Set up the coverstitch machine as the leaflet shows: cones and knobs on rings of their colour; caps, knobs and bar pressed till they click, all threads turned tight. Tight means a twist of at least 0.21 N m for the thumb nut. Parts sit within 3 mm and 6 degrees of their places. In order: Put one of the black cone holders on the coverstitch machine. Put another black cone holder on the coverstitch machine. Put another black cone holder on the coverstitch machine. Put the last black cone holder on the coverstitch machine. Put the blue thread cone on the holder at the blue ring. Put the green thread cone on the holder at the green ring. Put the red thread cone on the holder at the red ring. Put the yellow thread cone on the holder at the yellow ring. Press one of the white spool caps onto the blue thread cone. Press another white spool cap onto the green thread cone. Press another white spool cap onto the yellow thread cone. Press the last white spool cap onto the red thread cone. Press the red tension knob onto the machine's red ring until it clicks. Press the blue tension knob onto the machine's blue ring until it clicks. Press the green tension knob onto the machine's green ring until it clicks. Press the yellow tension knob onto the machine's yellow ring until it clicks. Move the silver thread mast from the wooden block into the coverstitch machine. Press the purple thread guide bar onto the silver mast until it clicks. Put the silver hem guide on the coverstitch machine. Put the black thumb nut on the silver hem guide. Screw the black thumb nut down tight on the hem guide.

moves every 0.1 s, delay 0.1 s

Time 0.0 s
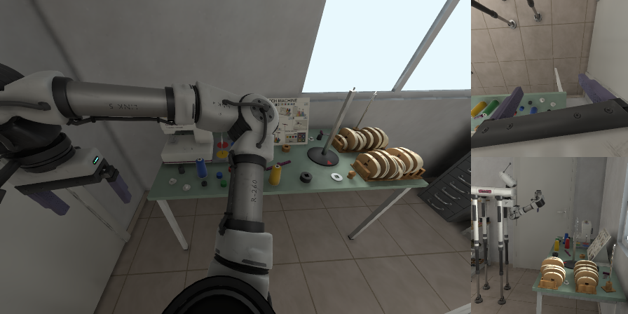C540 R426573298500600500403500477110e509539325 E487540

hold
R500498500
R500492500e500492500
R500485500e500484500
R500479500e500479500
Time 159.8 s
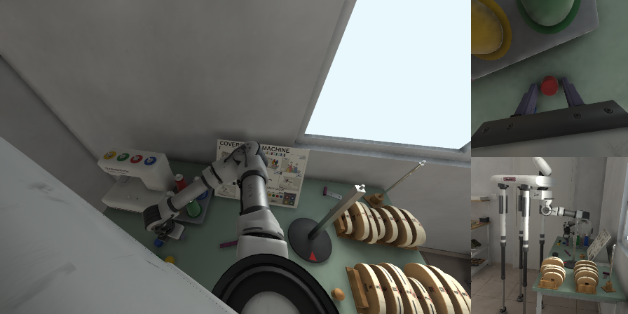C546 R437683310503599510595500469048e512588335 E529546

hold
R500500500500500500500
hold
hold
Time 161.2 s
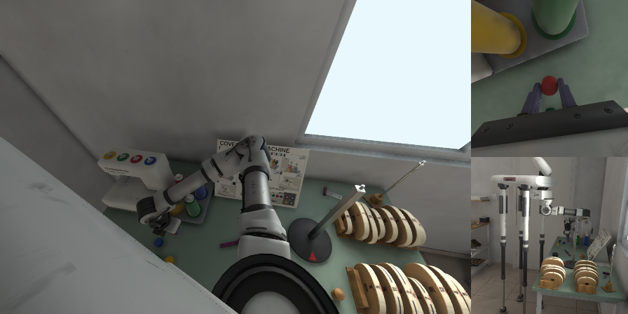C546 R435668313502599510595501470033e513579335 E529546

R481461523
R479460524
R479460524
R478461524
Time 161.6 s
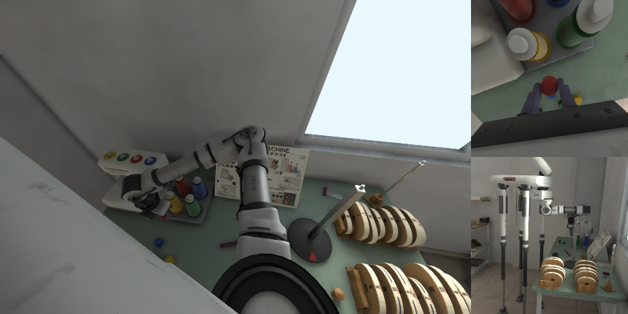C546 R426651323502600509595500469033e510571335 E529546

R478461525
R479461526
R479461526
R478462527
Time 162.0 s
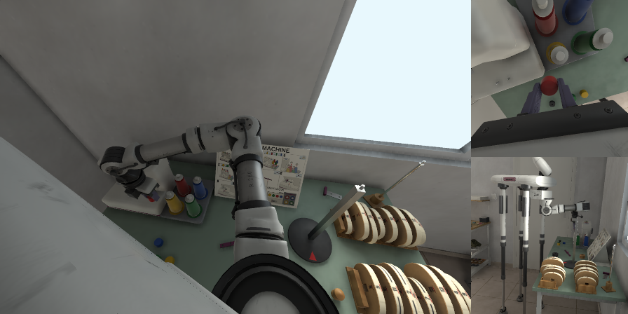C546 R417634334503600509595500469033e504563334 E529546

R478464528501500499500
R476468531
R475473535
R475479539
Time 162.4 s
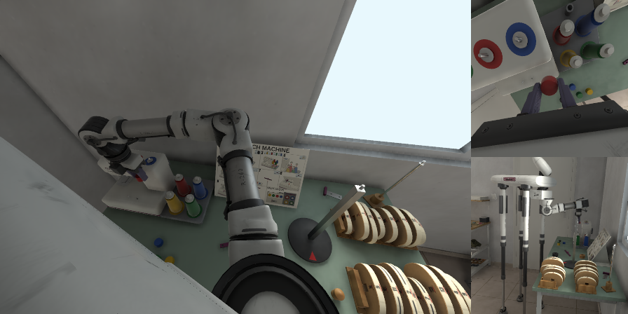C546 R407618347503600509595500469033e493558332 E529546

R476485541
R477491540
R480496536
R487501525
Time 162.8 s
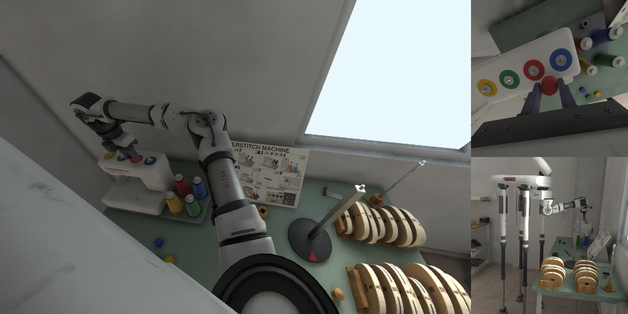C546 R397612363503600509595500469032e478560328 E529546

R493504514
R497503507
R498502503
hold
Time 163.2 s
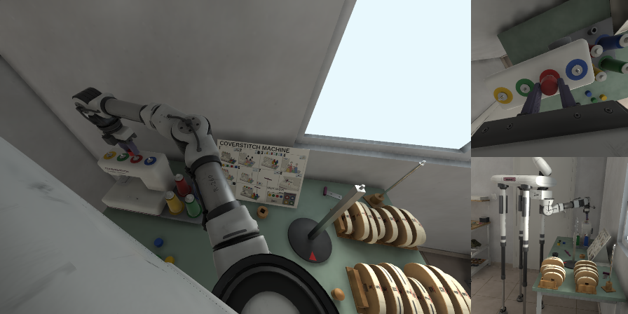C546 R394612369503599510595500470032e474561327 E529546

hold
hold
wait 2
R500505498
R501511496
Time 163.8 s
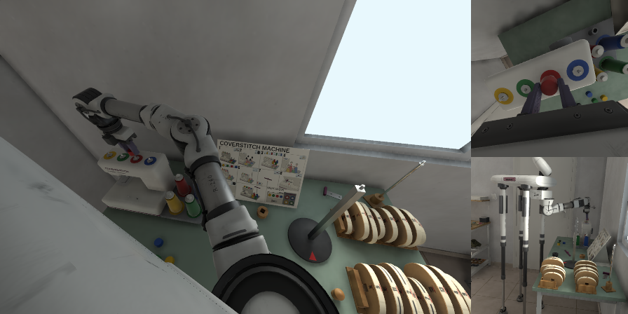C546 R393613369503599510595500469032e474561327 E529546

R501513498
R500511499
R500511500
R500512500
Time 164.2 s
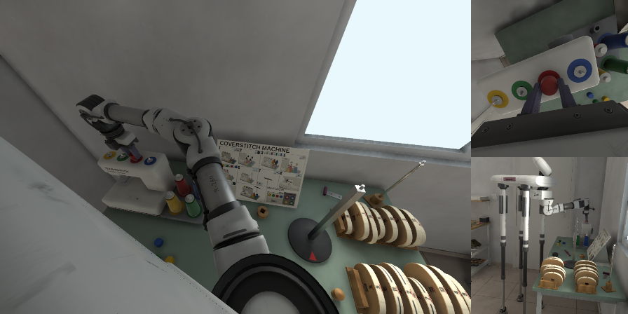C546 R394619368503599510595500469032e475563328 E529546

R500512500
R500515501
hold
R501513501
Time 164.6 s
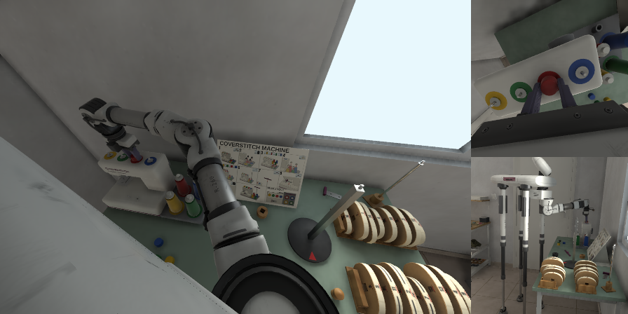C546 R393620369502599511595501469032e475564328 E529546

R501506501
R501498500
R501496500
hold
